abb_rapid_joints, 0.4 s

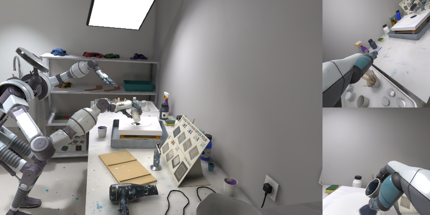R joints 87 43 -36 107 25 -51 62, 929 -192 1006, 62 39 -68, 78 -18 60, 53, tips 22 20 153, 30 94 154, 6 93 154. L joints 20 83 44 113 91 -81 6, 598 535 1032, 1 0 -100, -97 25 -1, 35, tips 73 -128 92, 38 -177 119, 6 -190 126. Torso joints 275. Base. Camera 938 -1932 1560, 10 96 -27, 99 -8 8
T_ROB_R: MoveAbsJ [87.0,43.2,-35.8,106.7,24.8,-50.5,61.9], vmax, fine, tool0;
T_ROB_R: g_MoveTo 53.3;
T_ROB_R: Set_thumb [21.9,19.6,153.2];
T_ROB_R: Set_index [29.8,93.8,154.1];
T_ROB_R: Set_middle [5.7,92.9,154.4];
T_ROB_L: MoveAbsJ [19.9,82.8,44.4,113.4,90.7,-81.1,5.8], vmax, fine, tool0;
T_ROB_L: g_MoveTo 35.2;
T_ROB_L: Set_thumb [72.5,-128.0,91.8];
T_ROB_L: Set_index [37.9,-177.4,118.9];
T_ROB_L: Set_middle [6.0,-189.8,126.0];
Set_torso [275.3];
Set_base [0.0,0.0,0.0];

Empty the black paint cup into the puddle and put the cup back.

T_ROB_R: MoveAbsJ [83.9,37.5,-34.9,114.6,19.7,-58.9,72.7], vmax, fine, tool0;
T_ROB_R: g_MoveTo 38.3;
T_ROB_R: Set_thumb [21.5,24.6,152.5];
T_ROB_R: Set_index [29.8,91.7,154.2];
T_ROB_R: Set_middle [5.7,91.8,154.0];
T_ROB_L: g_MoveTo 35.5;
T_ROB_L: Set_thumb [72.2,-128.2,91.7];
T_ROB_L: Set_index [37.8,-177.7,118.6];
